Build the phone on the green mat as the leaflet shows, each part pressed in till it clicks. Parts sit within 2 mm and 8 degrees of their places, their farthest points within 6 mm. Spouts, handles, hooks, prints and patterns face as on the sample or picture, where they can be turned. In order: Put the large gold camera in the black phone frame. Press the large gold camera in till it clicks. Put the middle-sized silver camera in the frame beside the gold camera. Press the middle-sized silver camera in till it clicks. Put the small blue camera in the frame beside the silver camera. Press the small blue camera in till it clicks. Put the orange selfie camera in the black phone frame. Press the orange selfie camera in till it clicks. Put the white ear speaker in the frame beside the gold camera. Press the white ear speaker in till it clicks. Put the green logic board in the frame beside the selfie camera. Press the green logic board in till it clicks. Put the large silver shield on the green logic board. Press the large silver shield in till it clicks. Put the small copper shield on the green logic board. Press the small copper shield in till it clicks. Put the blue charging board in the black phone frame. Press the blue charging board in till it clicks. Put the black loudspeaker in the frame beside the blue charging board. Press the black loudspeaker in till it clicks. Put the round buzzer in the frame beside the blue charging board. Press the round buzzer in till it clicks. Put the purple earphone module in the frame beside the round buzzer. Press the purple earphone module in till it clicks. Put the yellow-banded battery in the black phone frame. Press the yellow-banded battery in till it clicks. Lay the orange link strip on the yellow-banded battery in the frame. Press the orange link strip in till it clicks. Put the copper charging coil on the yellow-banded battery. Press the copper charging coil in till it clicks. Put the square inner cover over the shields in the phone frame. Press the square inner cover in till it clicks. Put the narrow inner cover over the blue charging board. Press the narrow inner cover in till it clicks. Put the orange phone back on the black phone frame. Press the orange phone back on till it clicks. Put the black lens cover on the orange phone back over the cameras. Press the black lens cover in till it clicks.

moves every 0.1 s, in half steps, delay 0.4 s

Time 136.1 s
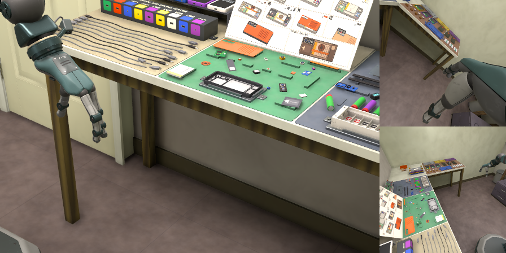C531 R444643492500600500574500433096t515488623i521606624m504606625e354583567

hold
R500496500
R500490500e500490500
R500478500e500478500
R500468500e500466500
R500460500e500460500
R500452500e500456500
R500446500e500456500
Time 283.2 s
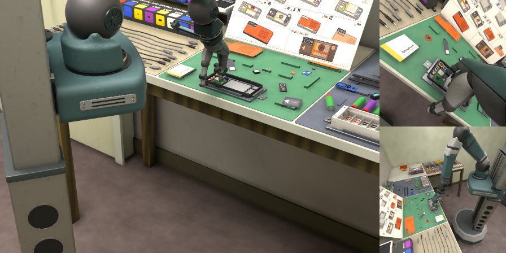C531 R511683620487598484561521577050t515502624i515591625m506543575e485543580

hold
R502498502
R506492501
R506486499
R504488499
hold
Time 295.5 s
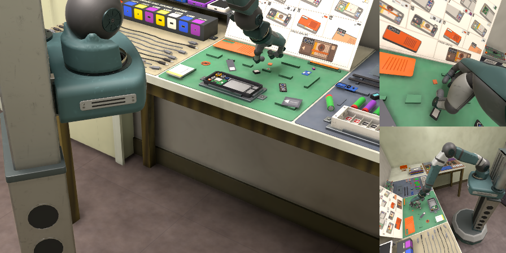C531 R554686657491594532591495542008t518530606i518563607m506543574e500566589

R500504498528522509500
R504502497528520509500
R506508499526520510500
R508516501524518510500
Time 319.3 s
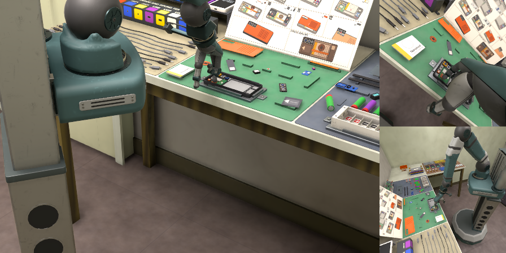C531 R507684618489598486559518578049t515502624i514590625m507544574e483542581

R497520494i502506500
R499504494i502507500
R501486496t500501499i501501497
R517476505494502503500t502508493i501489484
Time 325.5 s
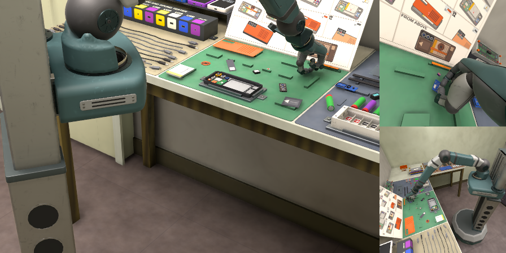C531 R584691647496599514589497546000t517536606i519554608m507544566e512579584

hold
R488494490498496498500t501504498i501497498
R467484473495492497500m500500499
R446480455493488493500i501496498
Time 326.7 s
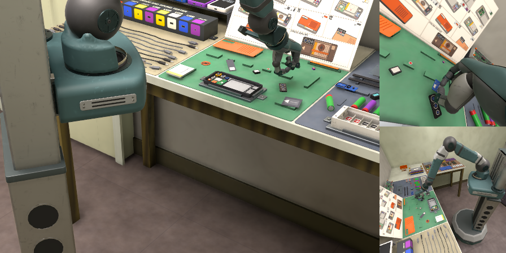C531 R562685629505600505579493561000t518536606i519554608m507544565e505560579

R451520464493490495500
R474524480
R491516493
R498504498
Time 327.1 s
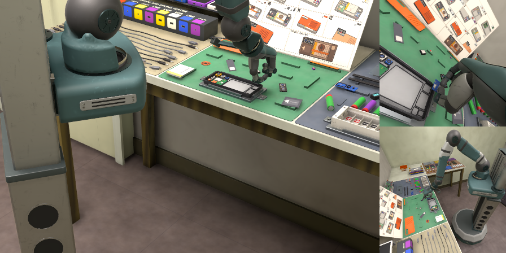C531 R545684616513599498569492572000t518536606i519554608m507544564e500551575

R500500500500500500500
hold
R500502502500498500500
R500504502498496498500
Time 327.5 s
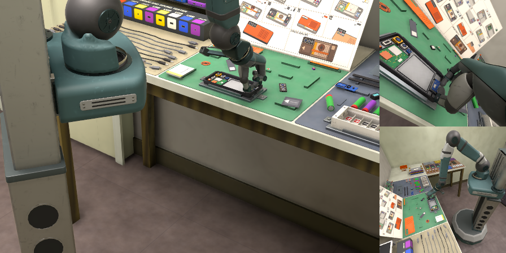C531 R540688612514599497567493574000t518536606i519554608m507544564e500552576

R500506502498496498500
R500506502
hold
hold
hold
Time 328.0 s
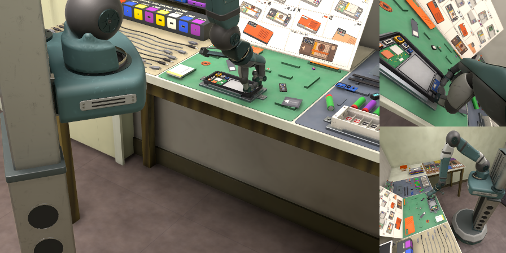C531 R540688612515599496565493575000t518536606i519554608m507544564e500552576

Rt500502499i500498499
Rt500501500i500499500
Rt500498500i500502500
Rt500495501i500505500
Rt500496500i499507500m500500501
Rt500499500m500499505
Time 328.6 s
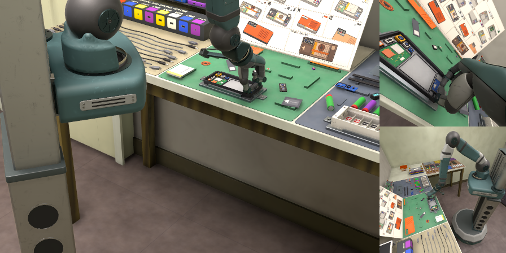C531 R540689613515599496565493576000t518536606i519554608m507544564e500553577

Rm500499507
Rm500500506
R500496500m500500505
R500490500i500500499
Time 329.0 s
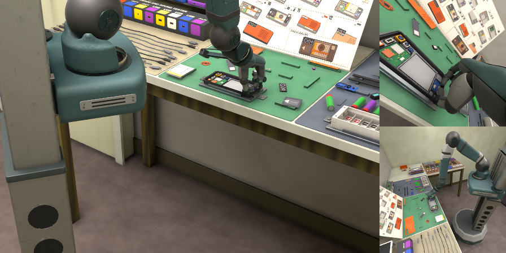C531 R540689613515599496565493576005t518532607i519559608m507544565e500553577

R498482498
R495476495
R490476491499502504500t499493501i499506500
R484480489497504509500
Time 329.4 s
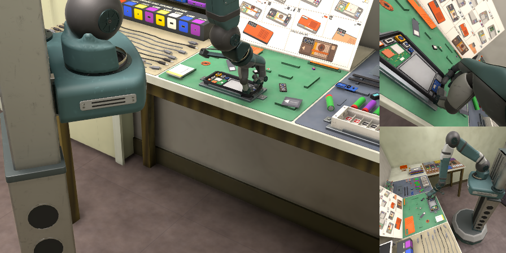C531 R541689613515599496565493576005t518533606i518561608m507543572e500553577

R482486487496506511500t499491501i498510500
R482490487496508515500t499493501i499507500
R484492487495510517500t499492500i499510500
R484492489493512519500t498492500
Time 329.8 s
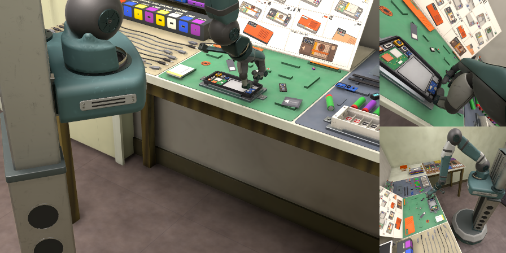C531 R539684612514599496566494575007t518531607i518563608m507543574e498549575

R484492491494512521500t499492503i499508505
R484492491493512519500t499491508i499507508
R484496491493512517500t500494507i499507510
R486500490494510515500t501492511i500510513
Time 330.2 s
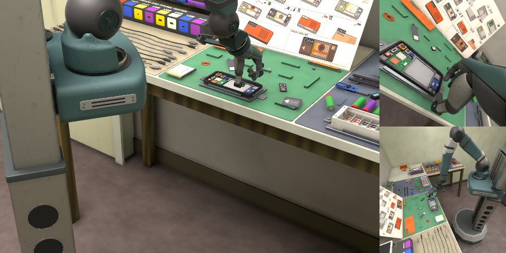C531 R535682609504600493570503572023t516521608i516573608m507543574e495545572

R488504492496506511500t502492510
hold
hold
hold
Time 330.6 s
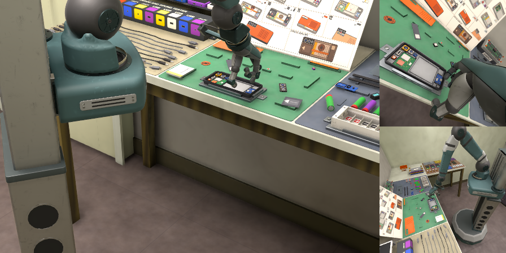C531 R531681607489599488574516565038t515510614i515584616m507543574e493542571

Rt499499500
R500504500t498499500
R500510502
R500514502
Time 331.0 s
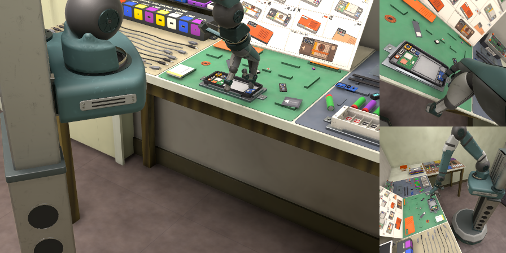C531 R530681606484598487575521562050t517503624i515592626m507543574e493542571

R500516502
R500518500
R498522498
R497526496
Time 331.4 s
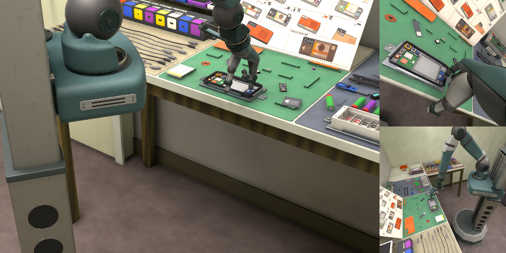C531 R530682606484598487575521562051t515502625i515592626m507543574e494543571

R497532496i500504499
R495534495
R495532495i501507500
Ri501508500
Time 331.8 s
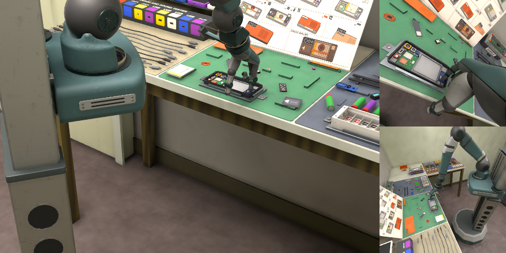C531 R530683607486598488576518563050t515502625i515589626m507543574e495544572

Ri501509500
Ri502510500
R495518495i502511500
R495498495i502511500
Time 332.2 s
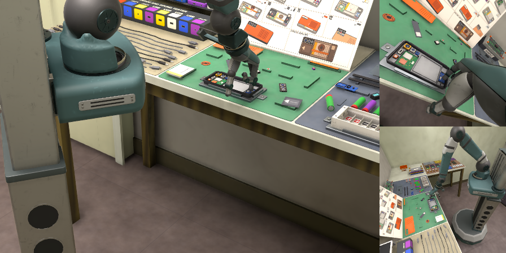C531 R530684607488599490576515563049t515502625i514587625m507543574e495545573

R501484506491496508500t500505497i500495491
R511476527494486499500t501510491i500488485
R515476542496476490500t501513483i501485484
R517488550499470484500i501490490
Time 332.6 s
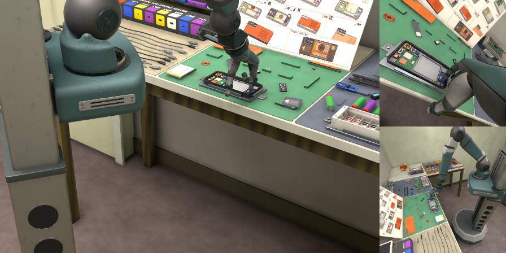C531 R530684607488599490576515563050t515502625i515589625m507543574e495545572

R519498552499468482500t500509490i501490496
R519500552499468480500t501510496i501493499
R517500552501470480500t501506499i501495500
R517500554501470480500t500502500i500496500
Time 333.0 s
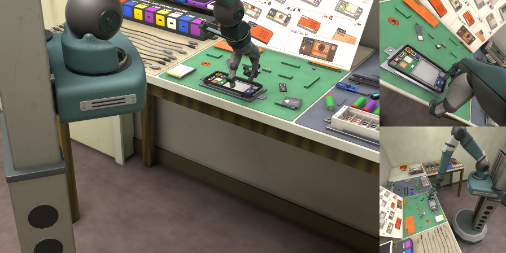C531 R532680611491598486570517569034t516512616i516579611m507543574e492543572

R517500554500470478500i500497500
R517500554500470478500t500501500
R517500552498470478500t500503500
R519500554498472476500t500501500i500499500
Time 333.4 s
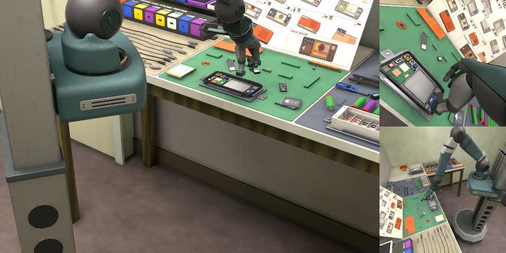C531 R537680621508598484554509583018t517523606i517570608m507543574e492545576

R520504555500472476500t500503499i500496499m500500499
R521508561500472474500t500501500i500499500m499500500
R520522559498476478500t501504499i501497499m500500499
R517546550499482482500t501501500i500502500m500500501
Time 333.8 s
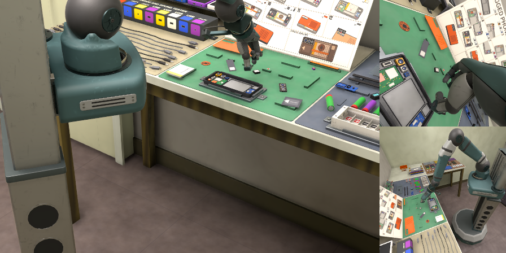C531 R541680632526596487536503593016t517524607i517567608m507543574e493549581

R512548533500488488500
R504528513i499502501
hold
hold
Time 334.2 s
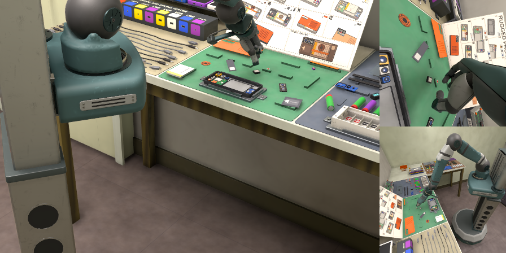C531 R547681644544589492517500598012t517527606i518565607m506543573e494556587

R498500500
hold
R498502500
R492512499500498500500
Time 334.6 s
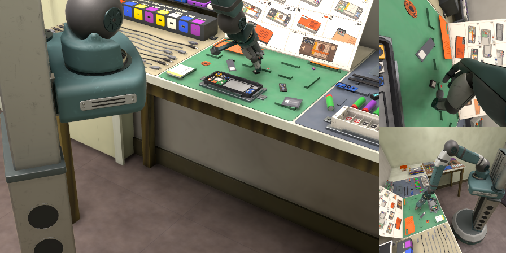C531 R549688649549587495512499599013t518527606i517567608m506543574e496563590

R486522500500496498500
R488522502
R496516501
R500508500
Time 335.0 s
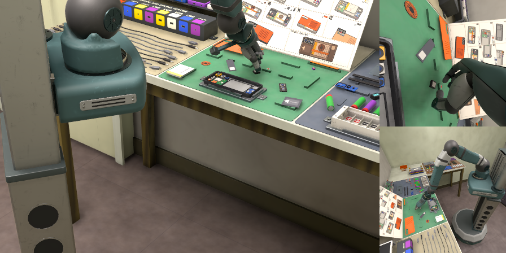C531 R548688649549587495512499599013t518527606i517567608m506543574e496563591

hold
hold
hold
Rt500505500i501495500
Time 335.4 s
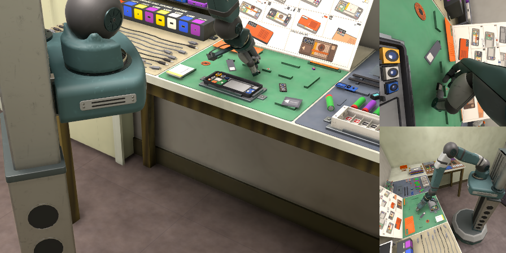C531 R546692649550586496510499599013t518527606i517567608m506543574e496565592

hold
Ri501495500
Ri500495500
Rt500498500i500498499
Rt500500499i501497498m500500497
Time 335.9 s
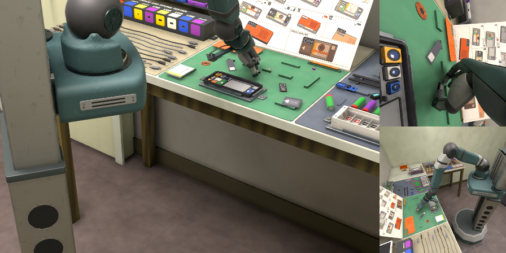C531 R546692649550587496510499599009t518530606i518564608m506543574e496566592

Rt500501499
Rt500503499i500496499m500500497
Rm500500497
Rt500503499i500496499m500500497
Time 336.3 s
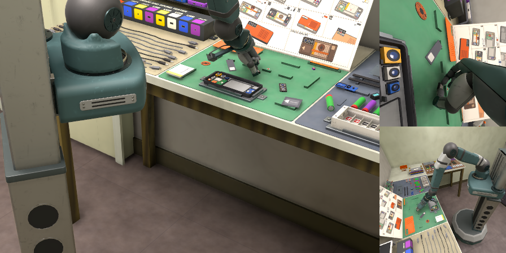C531 R546692649550586496510499599007t518531606i518561608m506543574e496566592

Rm500500497
R502502500501506506500m500500497
R502502500503516516500m500500497
R504502499504524524500m500501498
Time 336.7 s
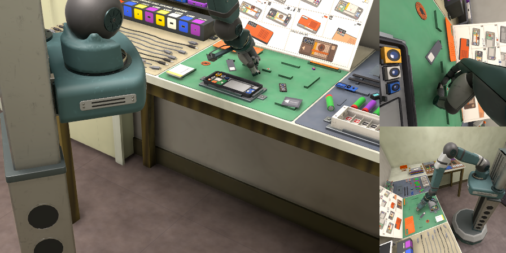C531 R546692649550586496510499599005t518532606i518560608m506543570e496566592

R504502499506528525500
R504504497508528525500t500501499
R504504497508528523500m500500501
R504504497510528523500
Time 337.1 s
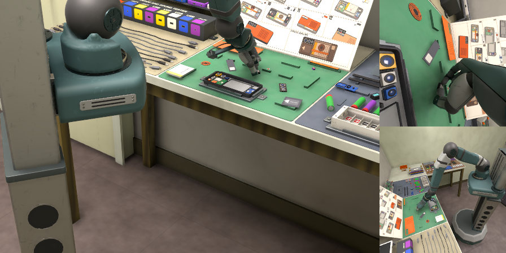C531 R546692649543590494517499599005t518532606i518560608m506543566e496565592

R502504498510530523500
R502500498509524517500
R502494498
R499484496500504502500
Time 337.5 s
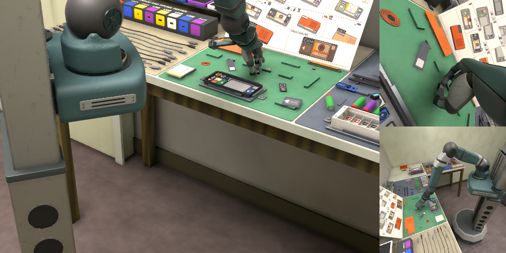C531 R546692649526596492537498593005t518532607i518560607m506544566e497565591

R495474493t499502499
R495474493500500500500t500502500m500500501
Rt500504501i500497502m500500508
Rt500504501
